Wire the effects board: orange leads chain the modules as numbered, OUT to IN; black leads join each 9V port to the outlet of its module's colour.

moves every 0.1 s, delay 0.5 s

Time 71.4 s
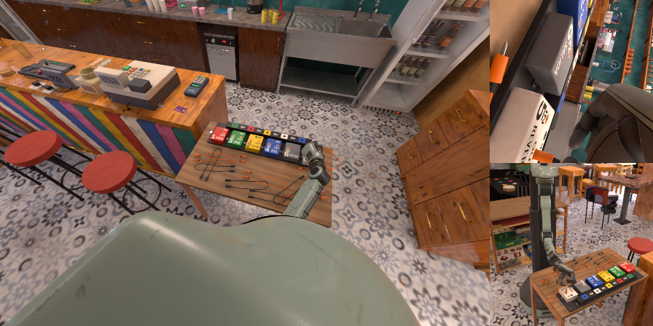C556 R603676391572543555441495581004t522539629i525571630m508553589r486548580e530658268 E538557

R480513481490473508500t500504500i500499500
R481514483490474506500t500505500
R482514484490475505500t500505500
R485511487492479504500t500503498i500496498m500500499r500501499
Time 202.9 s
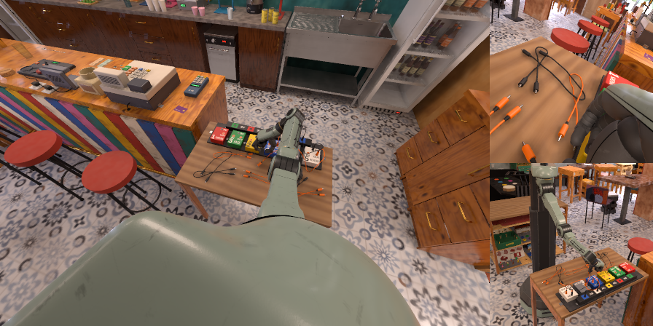C557 R528685393495598480403500525009t522536629i524576631m507553590r487548580e536621321 E538557

R497515489504508499500
R498513495502504499500
R499511498
R500508500
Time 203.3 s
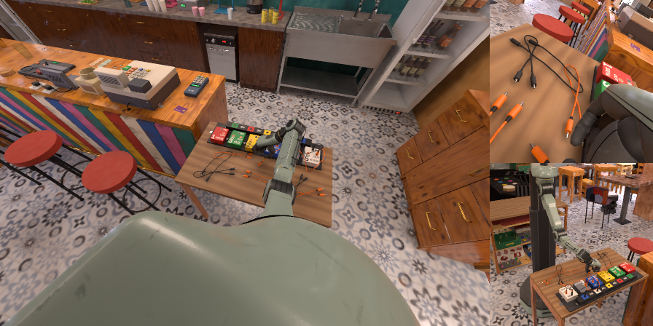C557 R527690388495599488408500540009t522536629i524576631m507553590r487548580e533638306 E538557

R500506500
R500503500
hold
hold
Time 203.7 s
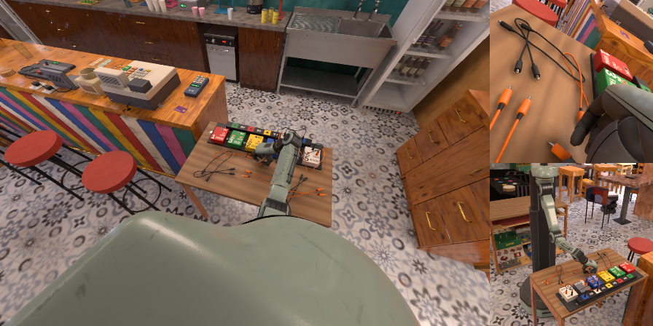C556 R526697384496600495415499552009t522536629i524576631m507553590r487548580e529647294 E538557

Rt500502500i500498500
Rt500505500i501495500
Rt500504500
R500500500500501500500i501495500
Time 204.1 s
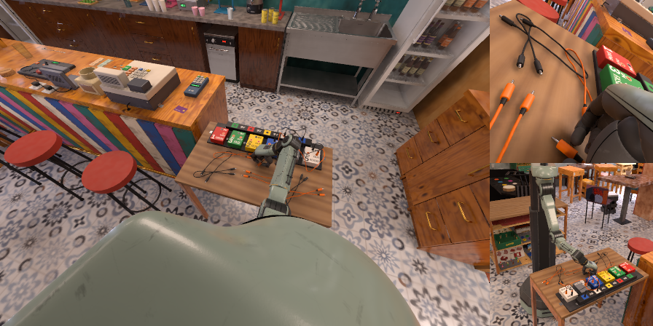C557 R526700383496600495415500552009t522536629i524576631m507553590r487548580e529647294 E538557

Rt500501500i500495500
Rt500502500i500495500
Rt500499499i500499499
Rt500502498i500497497m501500498r500500498
Rt501505497i501495496m501500496r500500496
